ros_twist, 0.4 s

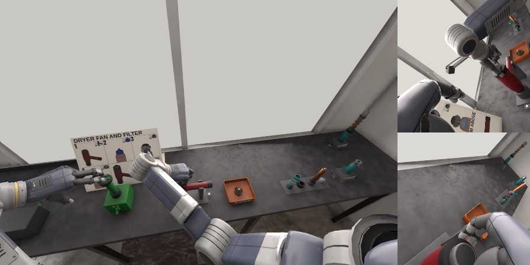R 468 23 190, 0 0 -100, 37 -93 0, 56, tips 14 12 124, 24 83 125, 7 83 125, -10 43 56, -22 42 50. L 396 314 337, 30 -22 -93, -42 85 -33, 96, tips 15 12 123, 24 -105 125, 6 -106 125, -10 -41 66, -21 -39 60. Base. Camera 115 -10 812, 71 -10 -69, -14 -99 0

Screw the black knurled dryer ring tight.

right_twist: {linear: {x: 0.000, y: 0.000, z: 0.000}, angular: {x: 0.00, y: 0.00, z: 0.00}}
right_gripper: {position: 0.069}
right_thumb: {thumb_x: 0.002, thumb_y: -0.017, thumb_z: 0.000}
right_index: {index_x: -0.002, index_y: 0.010, index_z: 0.000}
right_middle: {middle_x: 0.000, middle_y: 0.013, middle_z: 0.000}
right_ring: {ring_x: 0.001, ring_y: -0.002, ring_z: 0.011}
right_little: {little_x: -0.002, little_y: -0.003, little_z: 0.009}
left_twist: {linear: {x: 0.000, y: 0.000, z: 0.000}, angular: {x: 0.00, y: 0.00, z: 0.00}}
left_gripper: {position: 0.096}
left_thumb: {thumb_x: 0.000, thumb_y: 0.000, thumb_z: 0.000}
left_index: {index_x: 0.000, index_y: 0.000, index_z: 0.000}
left_middle: {middle_x: 0.000, middle_y: 0.000, middle_z: 0.000}
left_ring: {ring_x: 0.000, ring_y: 0.000, ring_z: 0.000}
left_little: {little_x: 0.000, little_y: 0.000, little_z: 0.000}
cmd_vel: {linear: {x: 0.000, y: 0.000}, angular: {z: 0.000}}
